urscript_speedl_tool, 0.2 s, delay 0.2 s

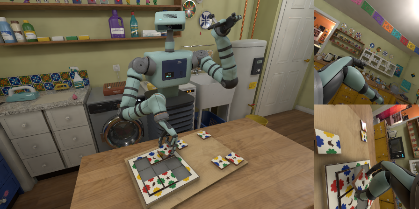R 17 412 480, -30 90 -32, 78 4 -62, 31, tips 13 9 104, 13 69 105, 5 37 53. L 255 -61 640, -74 10 -66, -61 30 73, 81, tips 13 10 103, 18 -89 104, 3 -89 105. Camera 487, -2 40 92, 100 5 0

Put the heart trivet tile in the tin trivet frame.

speedl(in_tool([-0.125, -0.061, 0.099, 0.32, 0.04, 0.63]), a=5) # right
rq_move(206) # right
set_thumb([0.000, 0.000, 0.000]) # right
set_index([0.000, 0.000, 0.000]) # right
set_middle([0.000, 0.000, 0.000]) # right
speedl(in_tool([0.000, 0.000, 0.002, 0.00, 0.00, 0.00]), a=5) # left
rq_move(0) # left
set_thumb([0.000, 0.000, 0.000]) # left
set_index([0.000, 0.000, 0.000]) # left
set_middle([0.000, 0.000, 0.000]) # left
